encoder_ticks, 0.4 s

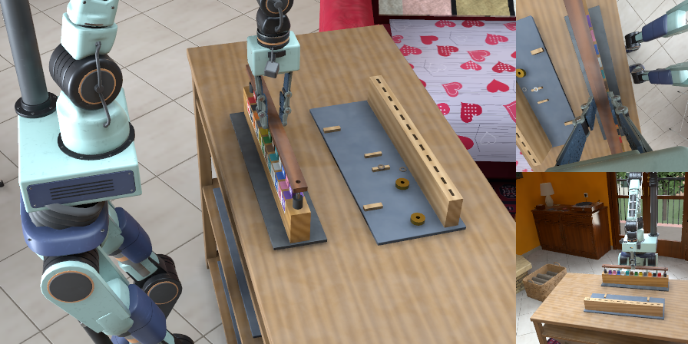R joints -20 14 -16 127 6 40 -89, 395 35 158, 0 0 -100, -100 1 0, 27. Torso joints 387. Base. Camera 57 -1341 1169, 17 76 -63, 97 -23 -1
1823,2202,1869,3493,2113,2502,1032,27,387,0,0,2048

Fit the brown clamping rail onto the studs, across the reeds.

1826,2212,1871,3497,2118,2488,1028,0,387,0,0,2048
